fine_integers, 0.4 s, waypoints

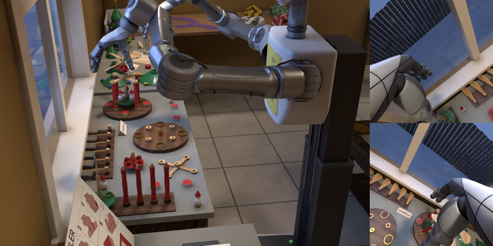R 531 -444 462, 0 0 -100, 100 0 0, 104, tips 9 -10 133, 26 112 135, 7 113 135, -11 44 78. L 675 11 489, 0 0 -100, -100 0 0, 104, tips 9 10 133, 25 -112 135, 6 -113 135, -11 -113 131. Base. Camera 468 1440 1015, -2 -89 -47, -100 3 -2
53103,-44439,46197,-22197,-22190,3,10370,874,-1011,13302,2583,11216,13495,654,11267,13535,-1139,4385,7800,67456,1090,48921,22216,-22210,-42,10370,876,994,13308,2488,-11244,13485,650,-11259,13530,-1133,-11324,13129,0,0,0

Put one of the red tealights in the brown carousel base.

53016,-44924,45177,-22284,-22085,6,9416,975,-307,13403,2583,10617,13595,654,10667,13535,-1039,4385,7100,67449,1093,48951,22220,-22208,-27,10370,876,994,13308,2488,-11244,13485,650,-11259,13530,-1133,-11324,13128,0,0,0
